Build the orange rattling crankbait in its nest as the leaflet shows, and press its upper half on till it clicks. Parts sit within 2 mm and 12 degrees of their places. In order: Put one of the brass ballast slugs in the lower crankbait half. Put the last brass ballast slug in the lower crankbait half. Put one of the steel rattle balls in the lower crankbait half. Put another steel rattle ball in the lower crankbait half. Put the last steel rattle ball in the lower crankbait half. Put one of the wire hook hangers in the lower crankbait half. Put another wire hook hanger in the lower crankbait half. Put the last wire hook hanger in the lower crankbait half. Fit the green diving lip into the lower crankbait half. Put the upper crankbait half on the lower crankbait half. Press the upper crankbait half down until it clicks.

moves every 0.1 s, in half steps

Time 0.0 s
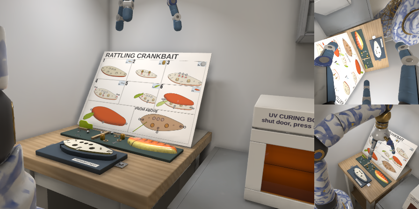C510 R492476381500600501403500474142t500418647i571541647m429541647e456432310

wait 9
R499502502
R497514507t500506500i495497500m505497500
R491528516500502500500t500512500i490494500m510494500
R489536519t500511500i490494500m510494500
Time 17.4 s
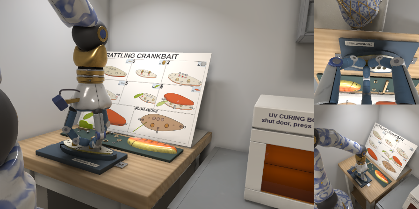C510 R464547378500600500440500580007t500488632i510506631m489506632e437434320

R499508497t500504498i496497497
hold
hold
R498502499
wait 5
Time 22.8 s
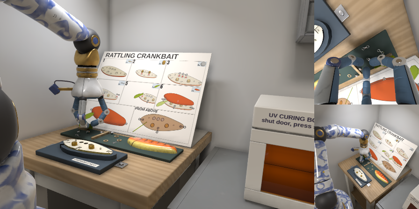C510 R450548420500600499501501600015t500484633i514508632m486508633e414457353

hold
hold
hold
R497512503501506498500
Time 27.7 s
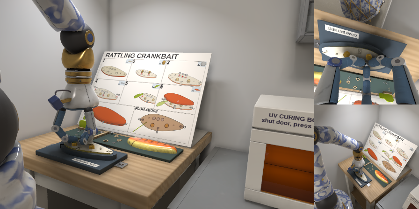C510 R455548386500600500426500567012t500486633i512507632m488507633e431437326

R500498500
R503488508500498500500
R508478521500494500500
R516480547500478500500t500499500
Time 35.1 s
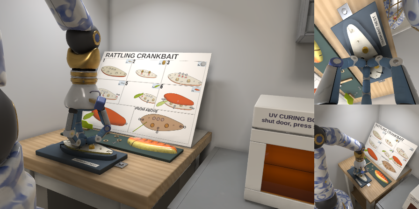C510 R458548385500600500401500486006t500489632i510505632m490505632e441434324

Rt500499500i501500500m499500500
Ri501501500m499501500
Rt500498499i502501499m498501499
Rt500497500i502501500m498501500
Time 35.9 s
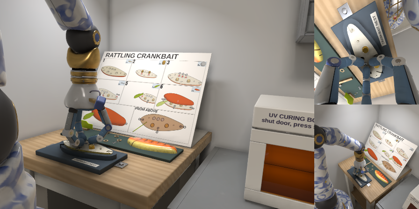C510 R458548385500600500401500486013t500485632i513507632m487507632e441434324

R501484522
R503486547t500499501
R503492572500498500500
R503498589500496500500
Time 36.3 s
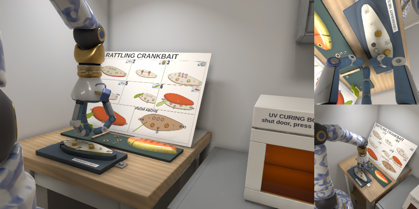C510 R459545397500600499401500485015t500484633i513508632m487507632e437437332

R505500596500494500500e466542579
R504502594
R502506582502496501500
R503510556m500500501
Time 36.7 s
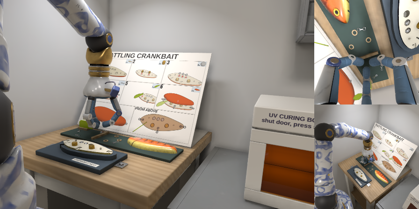C510 R460546416500600499402499482015t500484633i513508632m487507632e432447349

R501514531
R500510515
hold
hold
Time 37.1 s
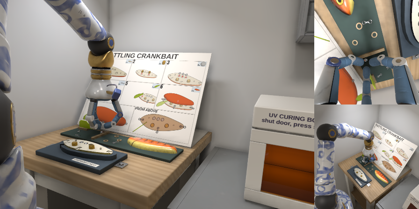C510 R460548419500600499402499482015t500484633i513508632m486507633e432449352

hold
R504486500499498497500t500495500i505503500m495503500
R510474498495496496500t500489500i510506500m490506500
R526474492489490491500t500485500i514508501m486508500
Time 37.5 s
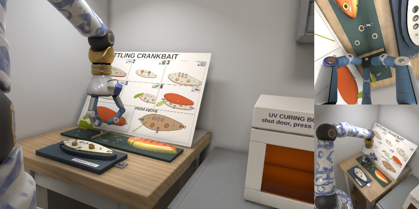C510 R462544419502600497402502479029t500477633i519511632m481511633e433449352

R543482489487484485500t500485504i515509507m485509506
R540492490490488489500t500484512i516509514m485509513
R530500492494494493500t500488512i512507512m488507512
R517502497497498497500
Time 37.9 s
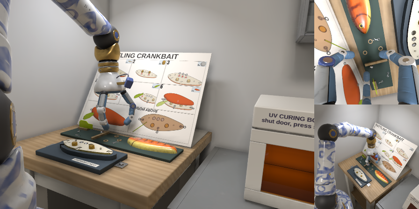C510 R470543416510599491404507472069t500458645i537522646m463521645e433450353

R505500498e494504504
hold
hold
Rt500498500
hold
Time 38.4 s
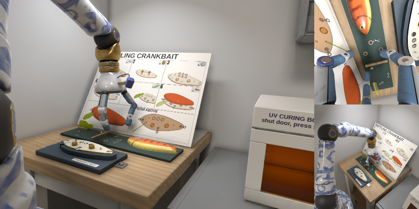C510 R470543416510599491404507472072t500456646i538522646m462522646e433450354

hold
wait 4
R499512497
R499522493
R500522496
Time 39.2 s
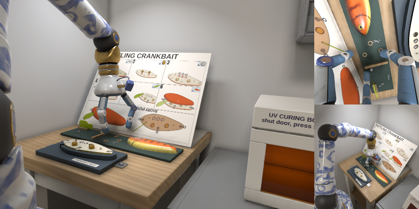C510 R470545416510599491404507472072t500456646i538522646m462522646e432451354

R501516498
R500508500
hold
R497500497
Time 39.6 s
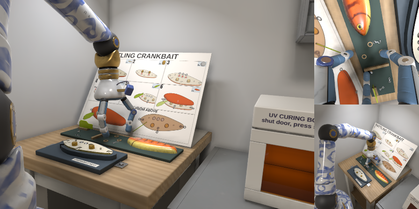C510 R470548415510599491404507472072t500456646i538522646m462522646e432451355

R495500491
R492498488
R492498488
R493500490
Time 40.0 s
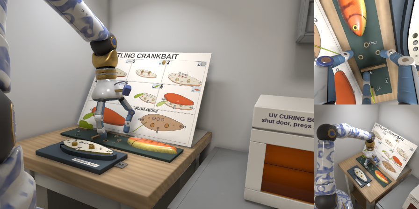C510 R468548413510599491404507472072t500456646i538522646m462522646e432450353

R493500490
R492500488
R492498488
R494498489
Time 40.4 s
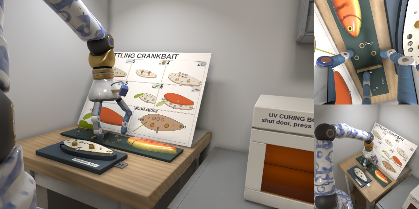C510 R467548411510599491404507472072t500456646i538522646m462522646e431448351

R494500489
R492500490
R492500490
R494500489
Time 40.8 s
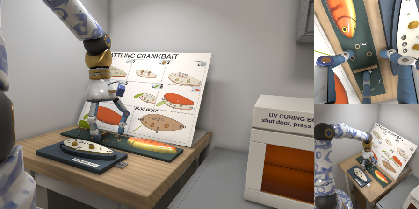C510 R465548408510599491404507472072t500456646i538522646m462522646e431447348

R494498489
R493498490
R493500490
R496496494
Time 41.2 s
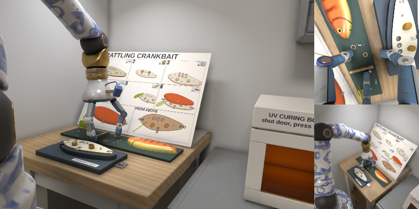C510 R463548406510599491404507472072t500456646i538522646m462522646e431446346

R499490497
R500482500
R500476500
R500478500
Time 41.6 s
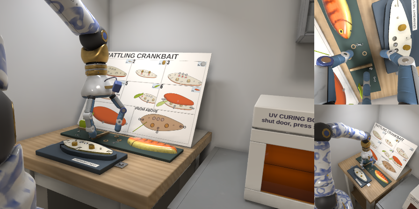C510 R463545406510599491404507472072t500456646i538522646m462522646e431444344

R500484500e495498496
R500490500
R500496500
hold
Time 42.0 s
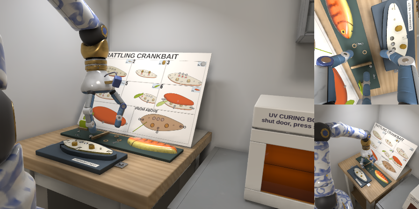C510 R463542406510599491404507472072t500456646i538522646m462522646e431444343

hold
R485498504501486503500t500503497i497498497m503499497
R471498511504468506500t500507492i492496490m508496490
R466506513508448512500t500511489i490494487m510494487
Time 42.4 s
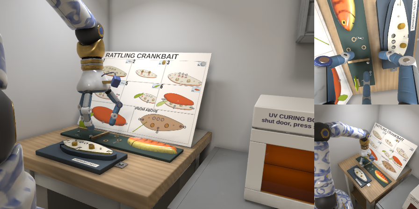C510 R459542408508600494411505456059t500461641i532519640m468519640e432443342

R468518512508434517500t500511490i491495490m510494490
R480526506507444514500t500509494i491495495m509495495
R490528502505462509500i491495498m509495498
R497518501502482505500t500503499i490494499m510494499
